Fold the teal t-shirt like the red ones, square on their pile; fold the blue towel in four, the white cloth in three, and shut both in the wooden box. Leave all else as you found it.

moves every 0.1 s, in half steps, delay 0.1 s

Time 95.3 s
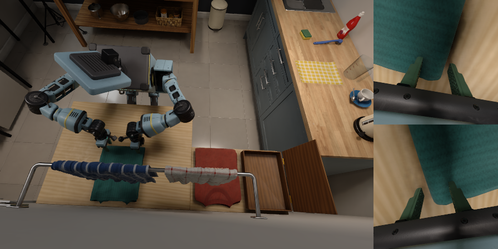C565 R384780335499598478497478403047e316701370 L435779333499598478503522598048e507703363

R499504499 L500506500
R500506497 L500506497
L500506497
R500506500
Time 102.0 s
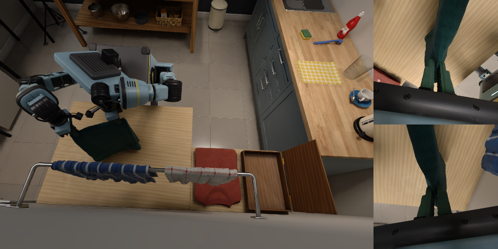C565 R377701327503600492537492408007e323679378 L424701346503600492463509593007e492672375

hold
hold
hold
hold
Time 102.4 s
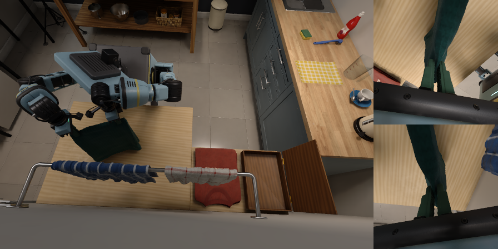C565 R377701327503600492537492408007e323679378 L424701346503600492463509593007e492672375

hold
hold
hold
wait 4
B498498505
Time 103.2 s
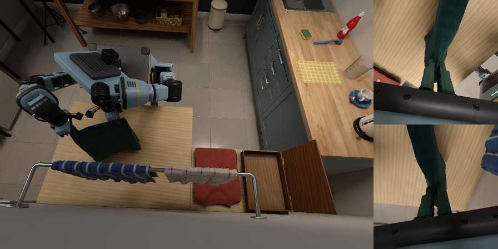C565 R377701327503600492537492408007e323679378 L424701346503600492463509593007e492672375

B494492516
B489484531
B485477545
L496498504 B482471556
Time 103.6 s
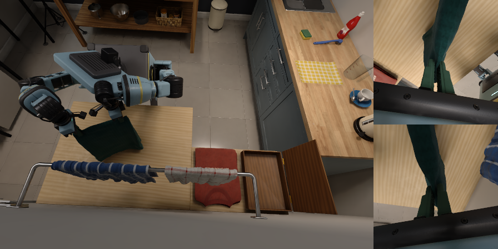C565 R381701328504600493543492410007e324679377 L427701350503600492457508590007e492672381

B480467563
B478466567
B478466568
B479467566
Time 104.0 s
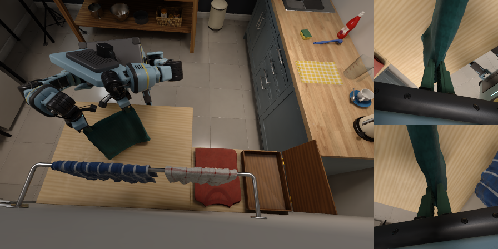C565 R391701333505600493557492418007e327679370 L432701362505600493443509582007e492672405

R500500500 B481470559
B484474550
B488481538
B492488524
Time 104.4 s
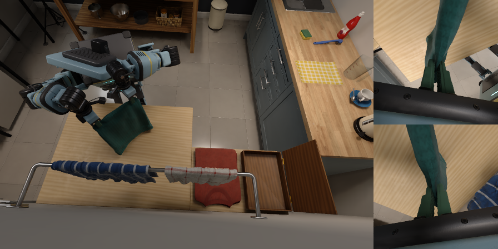C565 R401701340506600494572492431007e332679365 L437701377506600494428509569007e487672429

B497495511
hold
B500500501
B499499503
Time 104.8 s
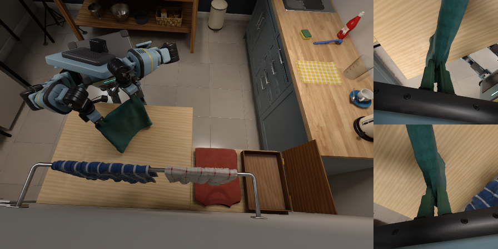C565 R403701341506600494574492433007e333679363 L438701379506600494426509567007e486672434

B498497505
B497496507
B496496509
B496495510
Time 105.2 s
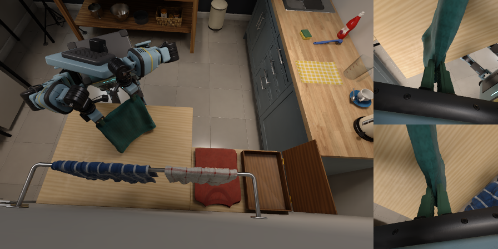C565 R404701342506600495575492435007e333679363 L438701380506600494425509566007e485672436

B496494511
B496494512
B496494513
B495493514
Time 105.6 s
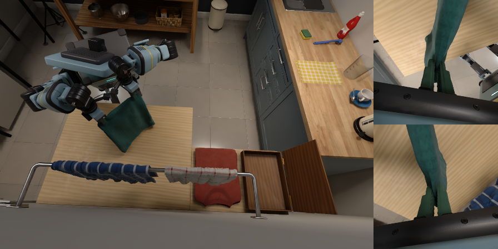C565 R406701344507600495577492437007e334679362 L438701383507600495423509563007e484672440

B495492515
B495492516
B494492516
B494492517
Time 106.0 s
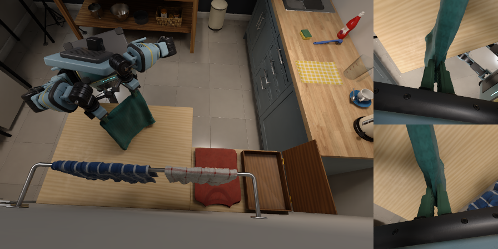C565 R408701346507600495580492440007e336679361 L438701386507600495420509560007e481672446

B494491518
B494491518
B494491517
B494491517
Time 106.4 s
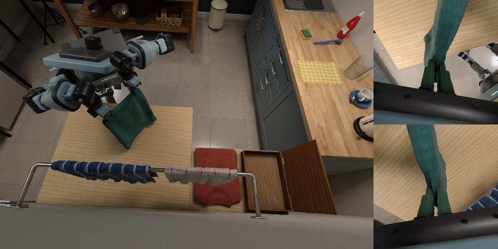C565 R410701349507600495583492445007e337679360 L438701391507600495417509555007e478672452

B494492518
B494492518
B494492517
B495492516
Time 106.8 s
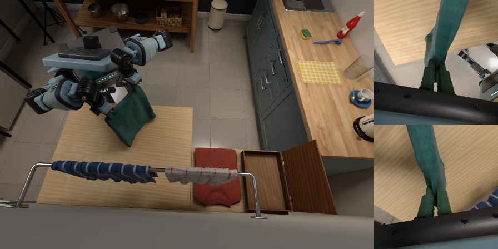C565 R412701351507600496586492449007e339679359 L439701395507600496415509551007e475672458

B495492516
B495492515
B495493514
B495494513
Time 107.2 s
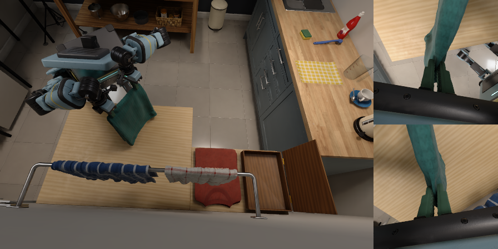C565 R414701353507600496588492453007e341679358 L438701398508600496412509547007e472672464

B496494512
B497495510
B497495509
B497496508
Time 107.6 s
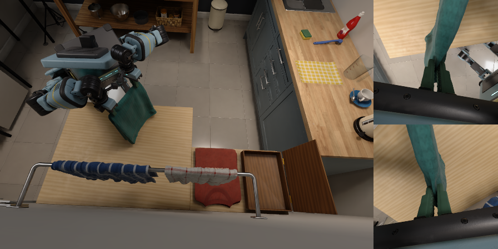C565 R416701356508600496590492457007e342679357 L438701401508600496410509544007e469672468

B497497507
B498498505
hold
B500499502
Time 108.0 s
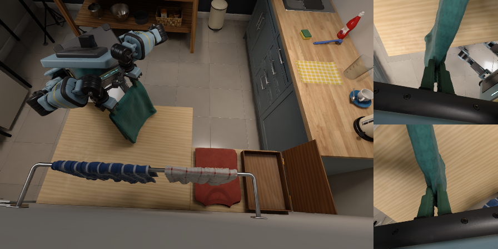C565 R416701357508600497591492458007e343679357 L438701403508600496410509542007e467672470

hold
hold
hold
hold
hold
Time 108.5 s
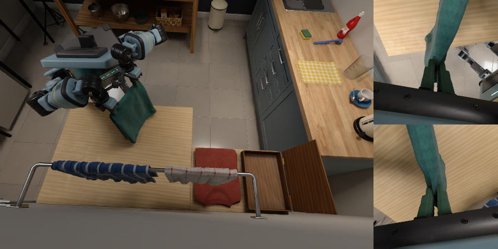C565 R417701357508600497591492459007e343679357 L438701403508600496409509542007e467672470

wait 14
R510504496 L510504496
R519510491499500499500 L519510491499500499500
R526514487 L526516487
R528516486499500499500 L529518487499500499500
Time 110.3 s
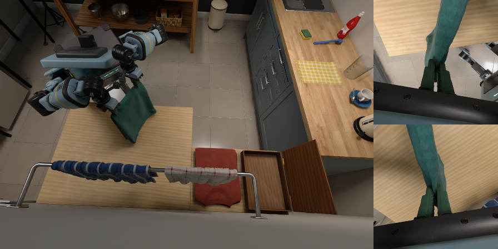C565 R418702356508600496591491459007e344680357 L440702402508600496410509542007e468673470

R530520486499500496500 L532520487499500496500
R533524486497500494500 L533522486497500494500
R535528485496500493500 L532528485497500494500
R533530486496500493500 L532532485496500493500
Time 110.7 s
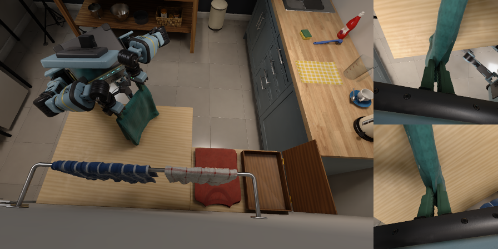C565 R425707353511599495590489458007e349682357 L446707399510599495410512542007e470676470

R533532483495500491500 L533534483496500490500e508510503
R533534483495500491500e507514496 L535534485496498490500e508508503
R532534485496500490500e506512495 L533534486495498491500
R532534485495500488500 L533534486495500491500
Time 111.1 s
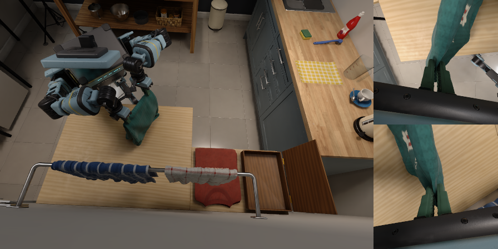C565 R431713350515599492589483458007e351686356 L453713396516598493411517542007e472679470

R530534486495500488500 L530534486496500490500
R529530487496498490500 L528532486495500488500
R526528487496500490500 L525530488495500488500
R523526490495500491500 L523526490495500491500
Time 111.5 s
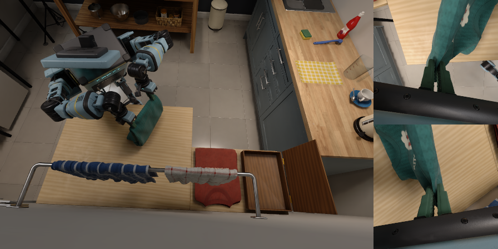C565 R439721346523597489588474459007e352690355 L460721392524597489412526541007e475682470

R519524491495500491500 L522522491496500493500
R517520492496500493500 L517520492497500494500
R509512495 L509512495499500496500
hold
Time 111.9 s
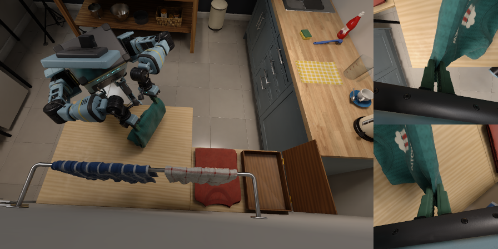C565 R443726344529595486586468460007e353693353 L465726390529595486414532540007e477684470

hold
hold
hold
hold
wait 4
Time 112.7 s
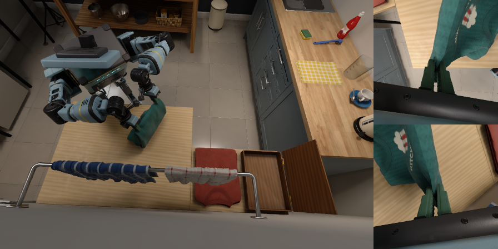C565 R444727344529595486586467460007e353693353 L465727390529595486414532540007e477685470

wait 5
R507506496500500497500 L509508498497500497500
R516514494497500494500 L514516495497500494500
R522522491496500493500 L519522491497498494500
R522524491496500493500 L522522488496498493500e501504499
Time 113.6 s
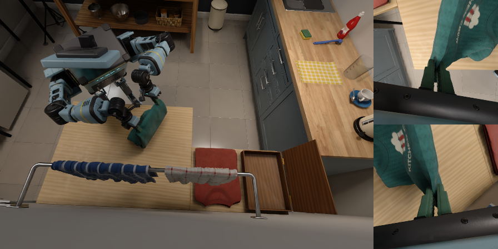C565 R446729343532594485585465460007e353694353 L467729389532594485415535540007e477685470

R523526490498500491500 L525526488496500493500e503504500
R525528488498498491500 L526528490496500490500
R528530486495498491500 L527530489496500490500
R529532487496500490500e507512499 L529532487496500490500
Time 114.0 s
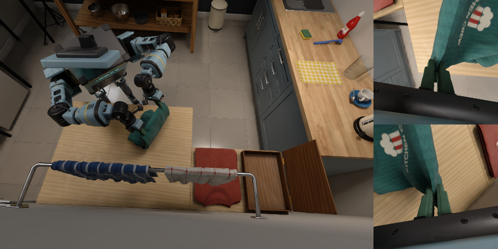C565 R450734341536592484583460461007e355698352 L472734387537592483417540539007e478687470

R530532486495500488500e507512499 L529534487495500491500
R530532486495500488500 L530534486493500490500
R532536487495500488500 L532536487495500488500
R532538485495500488500 L533536486495498488500
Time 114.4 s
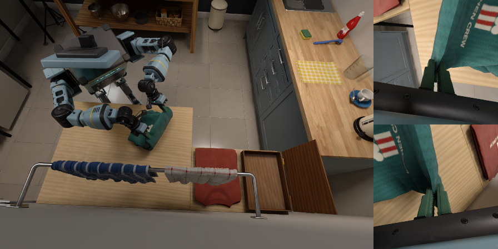C565 R458742338544588480579452463007e357701352 L479742384544588479421548537007e480690469

R532538485495500488500 L533538486495498488500
R532538485495500488500 L532540485495500488500
R533538486495500488500 L532540485495500488500
R533538486495500488500 L533538486495500488500e503518492
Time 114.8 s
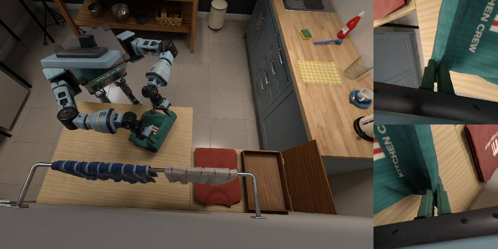C565 R464750335551583477575444465007e360708352 L486751381551583477425556535007e481695467

R532540485495500488500 L532538487495500488500e502514493
R530536486495500488500 L530538486495500488500
R530536486495500491500 L530536486496500490500
R530536486495500491500 L530536486495500491500
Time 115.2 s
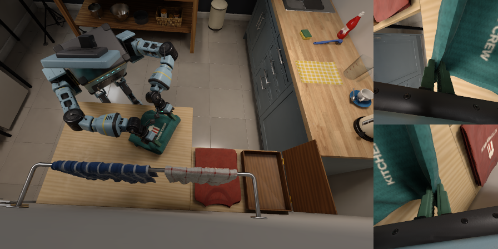C565 R471758332556579475571438467007e363714353 L492758378557578474429562533007e481699465

R528534486495500491500 L529534487495500491500
R527534489496500490500 L527534489496500493500
R526530487498500491500 L526530487496500493500
R525530488497500494500 L526530490496500493500
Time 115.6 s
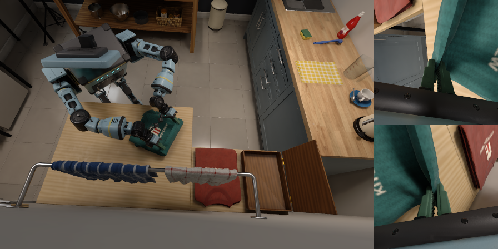C565 R477766329562574472567432469007e367720355 L499766375561574472433568531007e482704463

R523526490496500496500 L523526490497500494500
R523522490 L522524491499500496500
R520520490499500496500 L519520491
R517518492 L517518492e496504493
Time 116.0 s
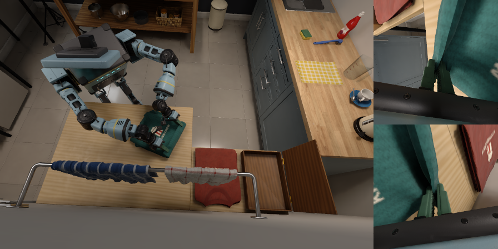C565 R482772326564572471565430470007e372725359 L504772372564571471436570530007e482709461

R509512495 L510510496499500499500e497502494
hold
hold
hold
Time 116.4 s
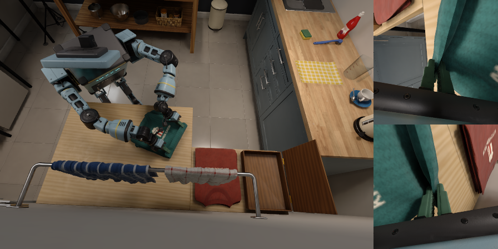C565 R484774326564571471564429470007e374728361 L505774372564571470436571529007e482710460

hold
R494490503500502503500 L494490503501500501500
R484478506501502504500 L484478506503500503500
R478470509503500506500e482468484 L478470509503500506500
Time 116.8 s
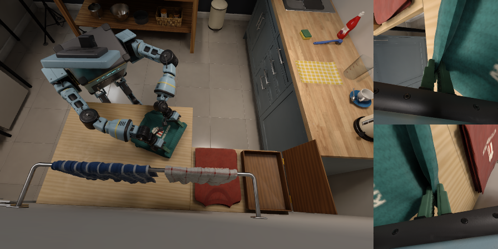C565 R483772326563572470565430470007e374727361 L505772372564571471435570530007e482709461

R477470510503500506500 L477470510504500507500
R474466510503500506500 L475468512504500507500
R474466513504500507500 L473466511504500507500
R471462513502500509500 L470460511504500507500
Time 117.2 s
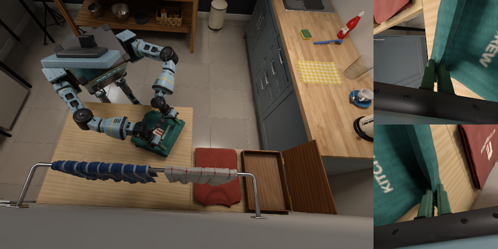C565 R479766328561574472567433469007e370721357 L500766374560575472432566532007e482705463

R468460515502500509500 L470460514504500507500e495470510
R465458515505500509500 L465460515504500510500
R464458517507500510500 L464458517505500512500
R462456518505500512500 L462456518505500512500
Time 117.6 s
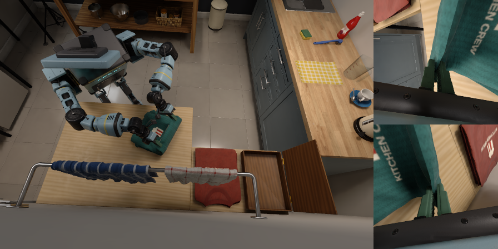C565 R471757332555579474572439466007e365714354 L492757377555580475428560534007e481699465

R461456519505500512500 L461456516505500512500
R458454519506500513500e480462496 L459454518506500513500
R458454519506500513500e483458499 L458452519506500513500
R457454521505500514500 L457450521506500513500
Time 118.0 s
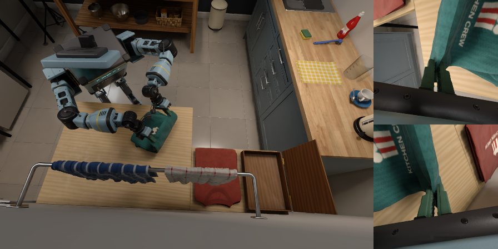C565 R462747336548585478577447464007e360707352 L484747381547585478423552536007e481694467

R455454522506500516500 L455452522506500513500
R455450522508500515500 L457452521506500513500
R457450521508500515500 L455452519506500516500e488474505
R457450521508500515500 L455448519506500516500e486472505
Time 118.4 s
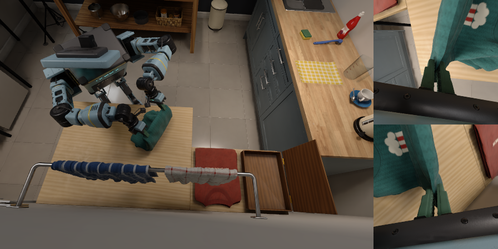C565 R453737340539590482582457462007e356700352 L474737386539590482418543539007e479689469

R457450521506500516500 L457448521508500515500e486474502
R457448521505500514500 L457450521508500515500
R457450521506500513500 L457450521508500515500
R454452520508500515500 L457452521506500513500
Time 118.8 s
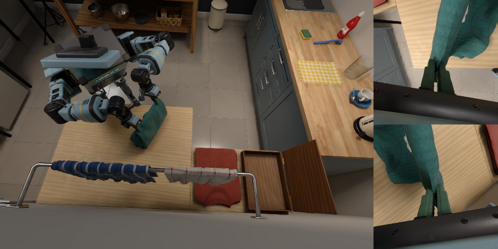C565 R445727344530594485585467460007e354693353 L466727390530594486415533540007e476684470

R455452519508500515500 L455452519505498514500
R457454521506500516500 L457454521505498514500
R457458521505500514500e489470512 L457456521506500513500
R458460522505500512500 L458460519506502513500
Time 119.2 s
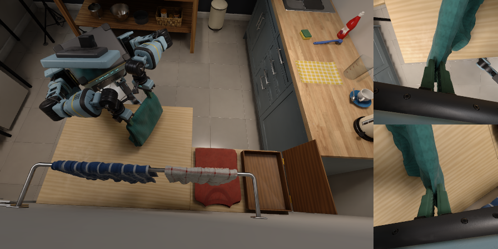C565 R434715349519598491589479459007e351688355 L455715395519598491411521541007e474680470

R457462521505502512500 L458460519505500512500e483478499
R459464521505500512500 L458462519505500509500e483478502
R461466519505500509500 L459466518505500509500e483482499
R462468518505500509500 L462470518505500512500e487486498
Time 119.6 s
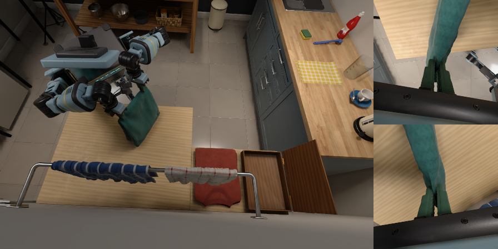C565 R425707354511599494590488458007e348683357 L446707399512599495410513542007e470676470

R462470518505500509500 L464470517504500510500
R465474515502500509500 L465472515504500507500
R467476514502500509500 L468476515504500507500
R471478513504500507500 L471478513504500507500
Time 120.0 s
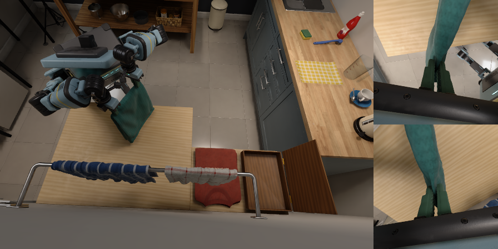C565 R417701357505600497590494457007e345679357 L438701403505600498410506542007e468673470

R477482513503500506500 L475482512504500507500
R485490508501500504500 L484490506
hold
R500500500501500501500
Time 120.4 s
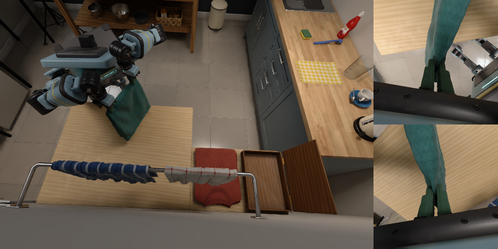C565 R413698359502600498590498457007e343678358 L434698405501600500409501542007e466672469

hold
hold
hold
hold
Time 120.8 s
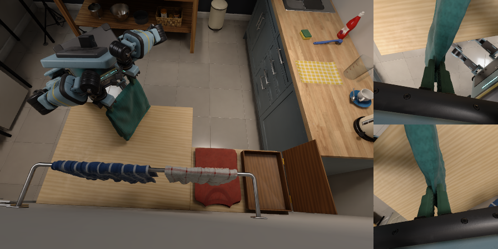C565 R413698359501600499590498457007e344678358 L434698404501600500409501542007e466672469

hold
hold
hold
hold
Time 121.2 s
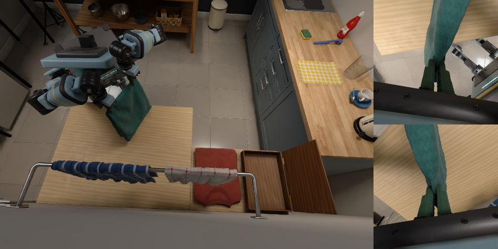C565 R413698359501600499590498457007e344678358 L434698404501600500409501542007e466672469

hold
hold
hold
hold
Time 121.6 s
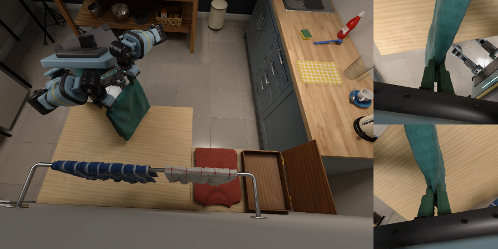C565 R413698359501600499590498457007e344678358 L434698404501600500409501542007e466672469

hold
hold
hold
hold
hold
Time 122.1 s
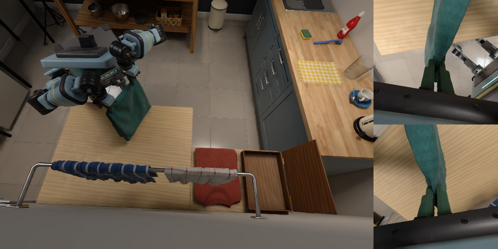C565 R413698359501600499590498457007e344678358 L434698404501600500409501542007e466672469

hold
hold
R510502493500500497500 L512502495499500499500
R522504488499500496500 L523504490497500494500
R532508485499500496500 L533508486497500494500
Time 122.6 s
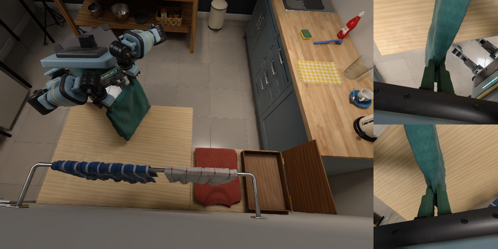C565 R414698359502600499590497457007e344678358 L435698404502600499409502542007e466672469

R535510482497500494500e518502508 L536510486497500494500
R538510479496500493500 L541512482496500493500e506504503
R541510479495500491500 L542512481495500491500
R545514478496500490500 L543512479495500491500
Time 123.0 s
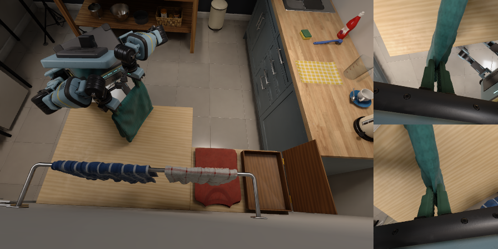C565 R421700355507600497590493457007e348679359 L443700401507600497410508542007e468673469

R548516478496498490500 L548516478496500490500
R551518476496500490500 L552518477495500488500
R551518476495500488500 L551518478494500487500
R549520477494500487500 L548520478495500488500e507508502
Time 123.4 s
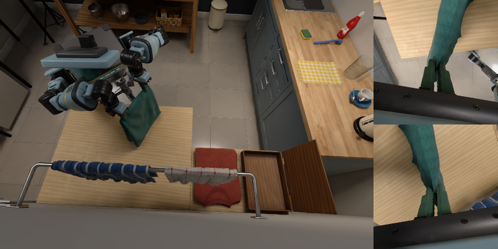C565 R431704350514599494590485458007e354682361 L453703396514599493411516542007e469675469

R546522480494500487500 L548522478495500488500e507508502
R543526479495500488500 L545524478494500487500e510512502
R542526481495500488500 L542528481494500487500e510512502
R538528482494500487500 L536530483495500488500
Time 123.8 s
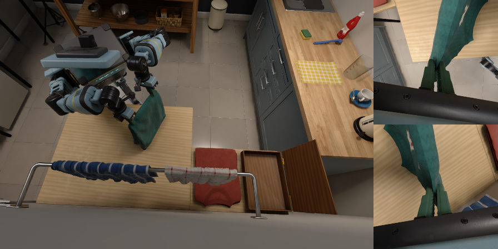C565 R440708346521597491588477459007e359685361 L462708392522597490412524541007e471678469

R535530485494500487500 L533530483495500488500
R530528486495500488500 L529528484493500490500
R529528487495500491500e502512496 L526528487495500491500
R523526490495500491500e500508494 L524526491495500491500
